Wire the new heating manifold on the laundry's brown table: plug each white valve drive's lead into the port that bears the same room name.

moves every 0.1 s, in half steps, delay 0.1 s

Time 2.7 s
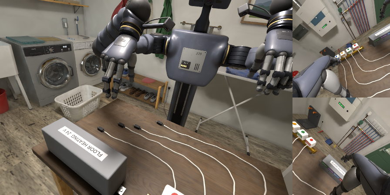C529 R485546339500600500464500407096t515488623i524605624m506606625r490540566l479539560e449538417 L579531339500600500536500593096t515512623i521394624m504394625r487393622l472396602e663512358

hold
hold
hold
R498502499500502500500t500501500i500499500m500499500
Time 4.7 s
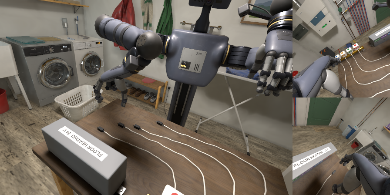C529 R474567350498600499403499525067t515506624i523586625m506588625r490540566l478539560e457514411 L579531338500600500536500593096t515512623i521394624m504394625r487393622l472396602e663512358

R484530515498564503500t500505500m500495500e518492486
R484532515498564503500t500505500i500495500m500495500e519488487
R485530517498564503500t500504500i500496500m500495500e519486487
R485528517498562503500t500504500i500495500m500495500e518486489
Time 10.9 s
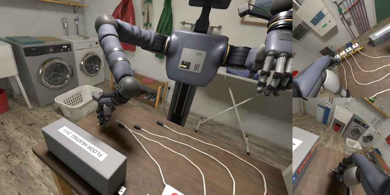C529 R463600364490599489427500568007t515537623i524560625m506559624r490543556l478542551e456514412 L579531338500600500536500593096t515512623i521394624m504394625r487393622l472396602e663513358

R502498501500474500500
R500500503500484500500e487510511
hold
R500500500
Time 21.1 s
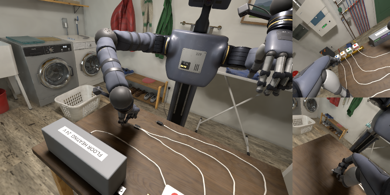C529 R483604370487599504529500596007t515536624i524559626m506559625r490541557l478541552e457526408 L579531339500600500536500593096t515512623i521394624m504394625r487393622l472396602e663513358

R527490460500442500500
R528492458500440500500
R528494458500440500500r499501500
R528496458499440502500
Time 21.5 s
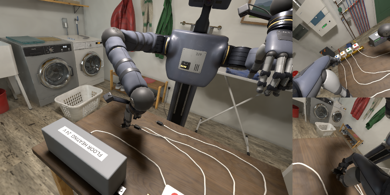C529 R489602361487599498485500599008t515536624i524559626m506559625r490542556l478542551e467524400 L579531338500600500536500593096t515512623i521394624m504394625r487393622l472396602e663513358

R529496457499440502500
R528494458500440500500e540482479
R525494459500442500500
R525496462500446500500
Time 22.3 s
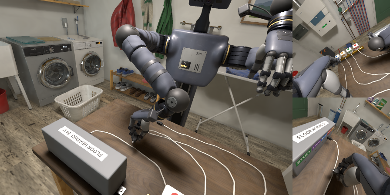C529 R500600344492599488417500556008t515536624i524559626m506559625r490543556l478542551e482520392 L579531338500600500536500593096t515512623i521394624m504394625r487393622l472396602e663512358

R504500495500492500500
hold
hold
R499500502
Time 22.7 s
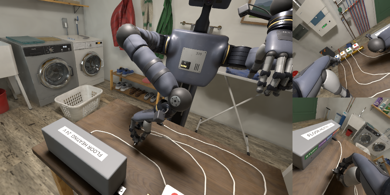C529 R501600343493599488413500549008t515536624i524559626m506559625r490543556l478542551e482519392 L579531338500600500536500593096t515512623i521394624m504394625r487393622l472396602e663512358

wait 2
R489502485501506498500
R480506466501512498500
R472512450503516500500
R466512441503518500500t502516495i498490497m500492497
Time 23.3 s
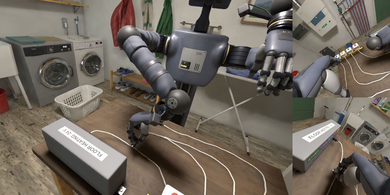C529 R499600339494599488415501553008t515536624i524559626m506559625r490543556l478542551e483521391 L579531339500600500536500593096t515512623i521394624m504394625r487393622l472396602e663512358

R470510446501514498500
R474506457500510500500t502519493i497489496m499491496
R482502470499506502500t503521491i497488495m499489495e524532490
R490500480t503523491i497487495e515522496
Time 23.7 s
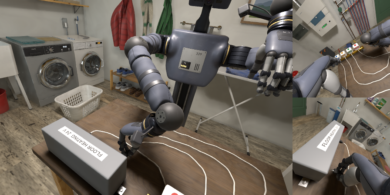C529 R492603328493599491422500562007t514536624i524558626m507558625r490543556l478542551e492529387 L579531338500600500536500593096t515512623i521394624m504394625r487393622l472396602e663512358

R492500484t503519493i498489496m500490496e512518497 Le500502500
R492500487500500500500t502516495i498490497m499492497
R494500491t503517494m499491496
Rt503519493i498489496m499490496
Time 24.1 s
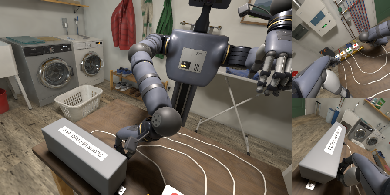C529 R490603324493599492423500563007t514536624i524559626m506558625r490543556l478542551e495534386 L579531338500600500536500593096t515512623i521394624m504394625r487393622l472396602e663512358

Rt504522492i498487495m500489495
Rt504523491m500488495
R498500496t504526489i497485494m500487494
R497500493500502500500t505531485i496482493m499484492
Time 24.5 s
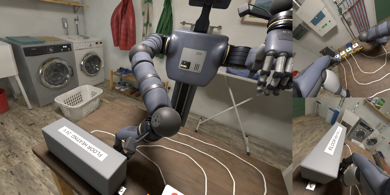C529 R490603324493599491423500563007t514537624i525558626m506558626r490543556l478542551e495534386 L579531339500600500536500593096t515512623i521394624m504394625r487393622l472396602e663512358

R498500489t505532484i496482492m499483491
R497500488498502499500e510516497
R497500488497502500500e510514497
R497500488e512510497
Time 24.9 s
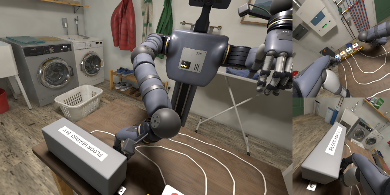C529 R490603323493599492424500565006t514538624i526558626m509559626r490543556l478542551e497536386 L579531339500600500536500593096t515512623i521394624m504394625r487393622l472396602e663512358

R496500485e514510495
Re510506497
hold
hold
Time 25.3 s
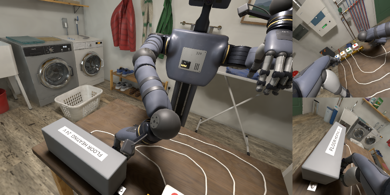C529 R490603323493599493425500566006t515538623i527559626m509559626r490543556l478542551e499538386 L579530339500600500536500593096t515512623i521394624m504394625r487393622l472396602e664512358

hold
R495500484
R495500479497500500500
R495500476500504500500
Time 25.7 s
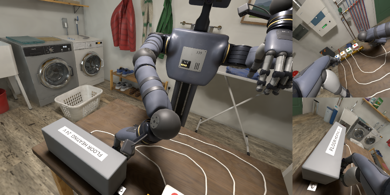C529 R490603323493599493425499566006t514538623i527558626m509559626r490543556l478542551e500538386 L579531339500600500536500593096t515512623i521394624m504394625r487393622l472396602e664512358

R495500476500506500500
R491502479496496502500
R490504480490484503500e431484507
R487502481489484505500e437490509
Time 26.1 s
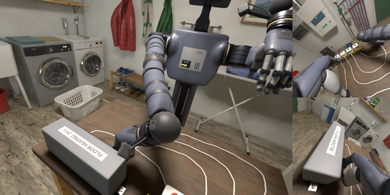C529 R490603322493600495427498568006t514539623i527560626m509560626r490543556l478542551e507541385 L580530340500600500536500593096t515512623i521394624m504394625r487393622l472396602e664512358

R488500476493496503500
R489500475498504499500
hold
hold
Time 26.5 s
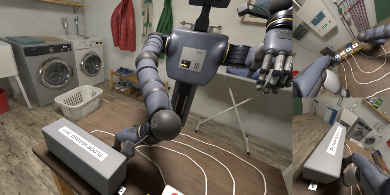C529 R490603322493600494425499566006t514539623i527560626m509560626r490543556l478542551e503541385 L580530340500600500536500593096t515512623i521394624m504394625r487393622l472396602e664512358

hold
R494500488497498500500
R497500498500500500500t504523490i495485495m497485494
R498500499t501508497i498495498m498495498
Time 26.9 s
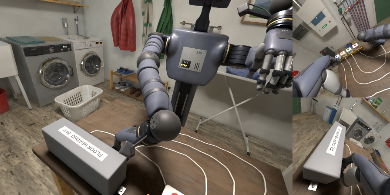C529 R490603323494600494426499567006t514539623i527559626m509560626r490543556l478542551e502541385 L579530340500600500536500593096t515512623i521394624m504394625r487393622l472396602e664512358

Rt499500500i500501500m500501500
R500500500t500498500i501502500m501503500
Rt500498500i501503500m501504500
R501502498500500500500t500497500i500504500m501504500
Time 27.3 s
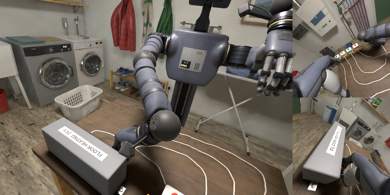C529 R490602323494600494426499567010t514537624i527561626m508561626r490543556l478542551e500540385 L579531338500600500536500593096t515512623i521394624m504394625r487393622l472396602e664512358

Rt500489500i499509499m500510499r500500503l501498502
R500500500t501490500i498507499m499508499r500499504l500499503
Ri498504499m498503499r500498507l500499504
R500494503t501497501i498500500m498499500r500499504l500499503
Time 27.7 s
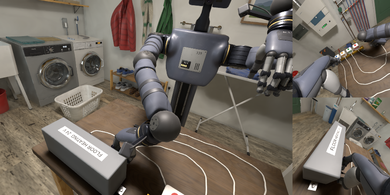C529 R490603322494600494426499567026t514528624i526569626m508570625r490542558l478541553e500540385 L579531338500600500536500593096t515512623i521394624m504394625r487393622l472396602e664512358

R503478507r500501504l501497504
R508462516500504500500r500500502l501498503
R522462538500520500500r500500502l501499503
R533472561500536500500e456468513
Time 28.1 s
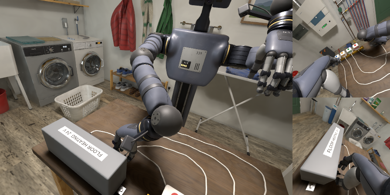C529 R491598324493600494427499568029t515525625i524569625m506569625r490541564l479538557e496537386 L579531338500600500536500593096t515512623i521394624m504394625r487393622l472396602e664512358

R532488575500548500500r500499501e453464513
R525500578502558501500r500499501l500501501e455472514
R518510577502564501500e458476517 Le500502500
R513514574500564503500e457472518 Le500500500
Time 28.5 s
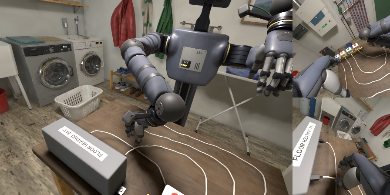C529 R498595339491600496454499589029t515525625i524569625m506569625r490540565l479539559e486531389 L579531339500600500536500593096t515512623i521394624m504394625r487393622l472396602e664512358

R512518573500564503500e450486525
R512516573500566500500
R513516571500564500500
R511516567502560501500
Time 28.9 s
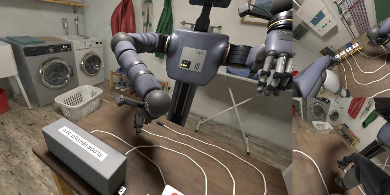C529 R500598356488599501501500600029t515525625i524569625m506569625r490540566l479539560e474527395 L579531338500600500536500593096t515512623i521394624m504394625r487393622l472396602e664512358

R509514556502552501500
R507510545500542500500
R507506532500530500500
R503504520500518500500
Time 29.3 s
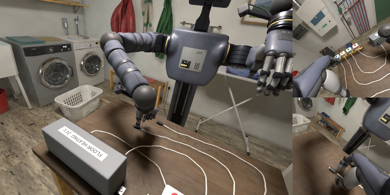C529 R502601368488599505539500592029t515525625i524569625m506569625r490540566l479539560e462529403 L579531338500600500536500593096t515512623i521394624m504394625r487393622l472396602e664512358

R501504508500508500500
R500502503
hold
hold
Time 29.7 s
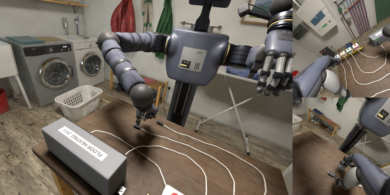C529 R503602371488599506547500589029t515525625i524569625m506569625r490540566l479539560e460529405 L579531338500600500536500593096t515512623i521394624m504394625r487393622l472396602e664512358

R494516501500502500500
R490534503500504500500
R492540504
R493538503t500505500i500495500m500496500
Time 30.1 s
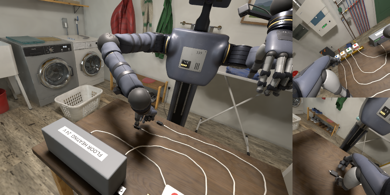C529 R502606372488599507548500588029t515525625i524569625m506569625r490540566l479539560e460531405 L579531338500600500536500593096t515512623i521394624m504394625r487393622l472396602e664512358

R497530500t500506500i500490500m500489500
R500522500t500506500i500494500
Rt500505500i500494500m500495500
R500504500t500501499i500499499
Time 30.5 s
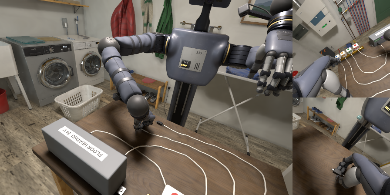C529 R501612372488599507548500588015t515531625i524561626m506560625r490540566l479539560e460535405 L579531338500600500536500593096t515512623i521394624m504394625r487393622l472396602e664512358

Rt500507498i499495499m500498499l500500499
Rt501515495i499492497m499493497r500500497l500500497
Rt502522492i498488496m499489496l501500497
Rr500500497
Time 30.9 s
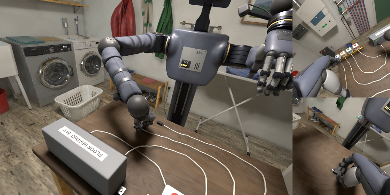C529 R501612372488599507548500588008t515535624i524558625m506558624r490540564l478539558e460535405 L579531338500600500536500593096t515512623i521394624m504394625r487393622l472396602e664512358

Rr500500497l501501498
Rt503519493l501501498
Ri498489496r500500497l500500498
Rr500501497l500500498
hold
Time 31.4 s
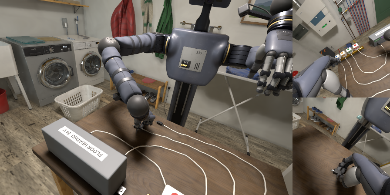C529 R501612372488599507548500588007t515535623i524558625m506558624r490540561l479540555e460535405 L579531339500600500536500593096t515512623i521394624m504394625r487393622l472396602e664512358

R498492499500498500500r500501497l500501498
R497474500500490500500
R492460501500478500500t502517494i498491497m500492497r500501498l500501498
R480458500500468500500t502514496i498492498m500494498e502466497 Le500500500
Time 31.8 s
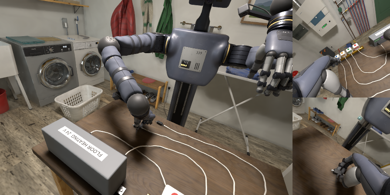C529 R501610372488599506545500589007t515535624i524558625m506557624r490541557l478541552e460533405 L579531338500600500536500593096t515512623i521394624m504394625r487393622l472396602e664512358

R463466500500458500500r500501499l500501499
R446480500500448500500m500493497r500501499
R433490501500442500500t502515495i498491497r499502499
R427494502500440500500t502517494i498490496m499492496
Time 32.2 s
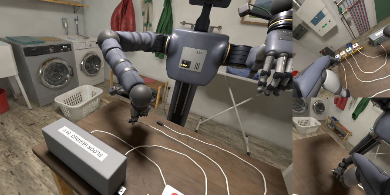C529 R493603372487599502515500599008t515535624i524558626m506558625r490542556l478542551e460527405 L579531338500600500536500593096t515512623i521394624m504394625r487393622l472396602e664512358

R427494502499440502500t502519493i498489496m499491496
R427496502499440502500t503521492i498488495m499490495
R428496500502440501500t503522491m500489495
R428496500502440501500
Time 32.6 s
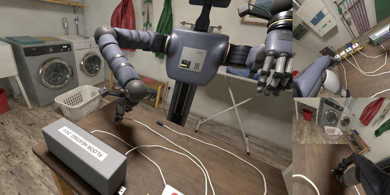C529 R476601372488599495469501595007t514535624i524557625m506557625r489543556l478542551e455524410 L579531338500600500536500593096t515512623i521394624m504394625r487393622l472396602e664512358

R428496500499440502500e472476539
R432496502500442500500e470476545
R440494501500450500500e473480544
R450496501500460500500
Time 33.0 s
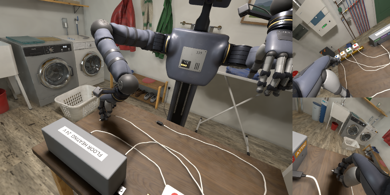C529 R461601371491599490430500571007t514536624i525557625m507558625r489543556l478542551e449519419 L579531338500600500536500593096t515512623i521394624m504394625r487393622l472396602e664512358

R464498501500470500500t503519494i497490497m498490496
R477498501499480502500t502515495i497491497m498492497
R486498499499488502500
Rt502516495
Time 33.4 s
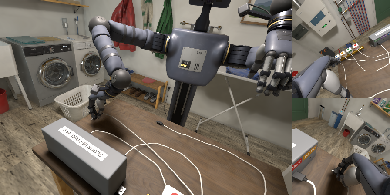C529 R452600371493599488415500552007t514535624i525558626m506557625r489543556l478542551e444517426 L579531338500600500536500593096t515512623i521394624m504394625r487393622l472396602e664512358

hold
hold
R492504484500506500500
R482508467501510498500
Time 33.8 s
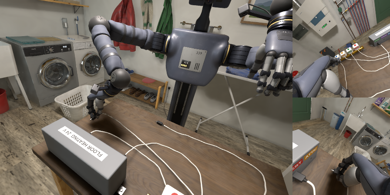C529 R452600371493599488414500550007t514535624i524558626m506557625r489543556l478542551e444517427 L579531338500600500536500593096t515512623i521394624m504394625r487393622l472396602e664512358

R472510450503514500500
R468512442503516500500t503519493i498489496m500491496
R471508444501514498500t503521492i497488496m500490495
R474506457500510500500t503523491i497487495m500489495
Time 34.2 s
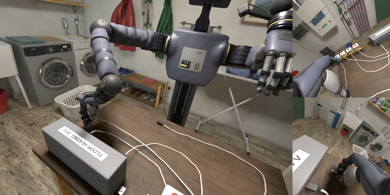C529 R446602361493599490419500559007t514535624i524558626m506557625r489543556l478542551e448520419 L579531338500600500536500593096t515512623i521394624m504394625r487393622l472396602e664512358

R482502470500506500500
R490500480
R492500484t502520493i498488496m499490496
R492498487t502517494i498490496m499492496
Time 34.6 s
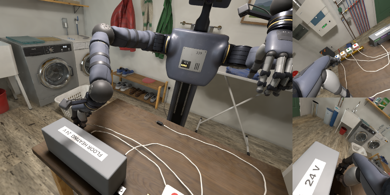C529 R442603354493599491422500563007t515535624i524557626m506557625r489543556l478542551e452523414 L579531338500600500536500593096t515512623i521394624m504394625r487393622l472396602e664512358

R496498492t502518494i498489496m500491496
Rt503521493i497488496m500490495
R497500493t503523491i497487495m500489494
R497498493499500502500t503524491i497486495m499488494
